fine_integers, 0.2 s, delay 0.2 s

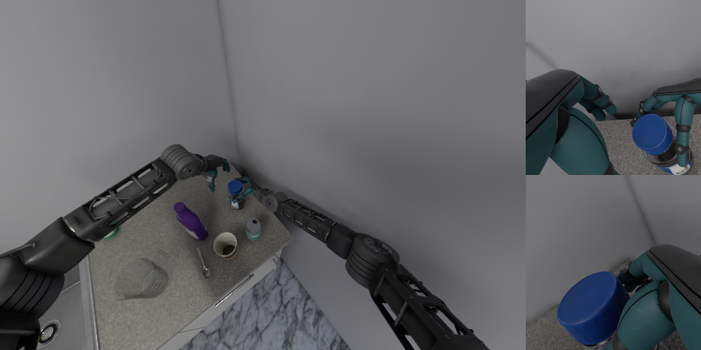R 707 40 121, 15 87 -48, 99 -17 0, 96, tips 15 -12 123, 21 105 124, 4 106 125, -13 107 122. L 664 89 273, 1 0 -100, -86 51 -1, 89, tips 15 5 124, 23 -98 126, 6 -99 126, -10 -41 66. Base. Camera 235 -12 808, 62 -10 -78, -15 -99 0
70668,4001,12059,-17186,-14514,-10251,9600,1465,-1175,12294,2097,10538,12432,386,10612,12488,-1272,10721,12192,66436,8905,27297,-15571,27183,-53,8851,1542,525,12431,2335,-9787,12553,584,-9865,12564,-984,-4054,6566,0,0,0

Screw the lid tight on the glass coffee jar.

70539,3001,14190,-17495,-14554,-10067,9600,1463,-1267,12296,2117,10598,12432,392,10592,12491,-1266,10717,12196,64853,10663,29010,-16155,26828,-56,8834,1583,569,12422,2342,-9793,12550,589,-9846,12564,-986,-4053,6577,-3,-7,0
